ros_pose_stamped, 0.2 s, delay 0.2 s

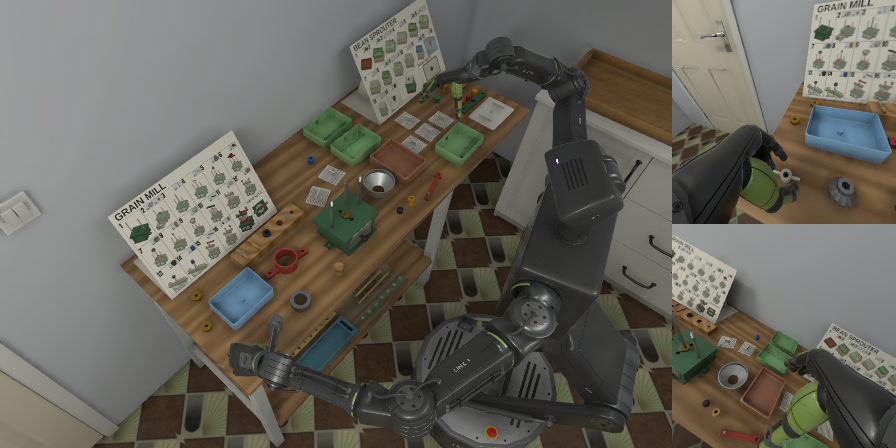R 435 -311 316, 4 25 -97, 98 -18 0, 96, tips 15 -12 123, 21 106 124, 4 106 125, -13 107 122, -28 104 102. L 621 468 58, 19 -46 -86, -92 -39 0, 21, tips 15 -22 124, 15 -72 126, 6 -43 74, -10 -40 66, -22 -39 59. Base. Camera 189 808 1287, 27 -52 -81, -89 -45 -1
right_pose: {position: {x: 0.4353, y: -0.3109, z: 0.3160}, orientation: {x: -0.762, y: -0.636, z: -0.095, w: 0.081}}
right_gripper: {position: 0.0960}
right_thumb: {thumb_x: 0.0150, thumb_y: -0.0120, thumb_z: 0.1231}
right_index: {index_x: 0.0211, index_y: 0.1056, index_z: 0.1242}
right_middle: {middle_x: 0.0040, middle_y: 0.1063, middle_z: 0.1253}
right_ring: {ring_x: -0.0125, ring_y: 0.1067, ring_z: 0.1216}
right_little: {little_x: -0.0281, little_y: 0.1044, little_z: 0.1022}
left_pose: {position: {x: 0.6211, y: 0.4676, z: 0.0580}, orientation: {x: 0.807, y: -0.531, z: 0.216, w: 0.145}}
left_gripper: {position: 0.0209}
left_thumb: {thumb_x: 0.0149, thumb_y: -0.0216, thumb_z: 0.1242}
left_index: {index_x: 0.0153, index_y: -0.0717, index_z: 0.1256}
left_middle: {middle_x: 0.0065, middle_y: -0.0433, middle_z: 0.0743}
left_ring: {ring_x: -0.0099, ring_y: -0.0402, ring_z: 0.0659}
left_little: {little_x: -0.0217, little_y: -0.0392, little_z: 0.0592}
base: {forward: 0.0000, left: 0.0000, turn_left: 0.000}

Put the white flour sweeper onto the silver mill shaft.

right_pose: {position: {x: 0.4346, y: -0.3110, z: 0.3163}, orientation: {x: -0.762, y: -0.636, z: -0.096, w: 0.081}}
left_pose: {position: {x: 0.6322, y: 0.4766, z: 0.0517}, orientation: {x: 0.808, y: -0.530, z: 0.217, w: 0.142}}
left_thumb: {thumb_x: 0.0150, thumb_y: -0.0214, thumb_z: 0.1242}
left_index: {index_x: 0.0152, index_y: -0.0718, index_z: 0.1256}
left_middle: {middle_x: 0.0057, middle_y: -0.0433, middle_z: 0.0744}
left_ring: {ring_x: -0.0099, ring_y: -0.0401, ring_z: 0.0660}
left_little: {little_x: -0.0210, little_y: -0.0388, little_z: 0.0594}
base: {forward: 0.0002, left: 0.0001, turn_left: 0.000}
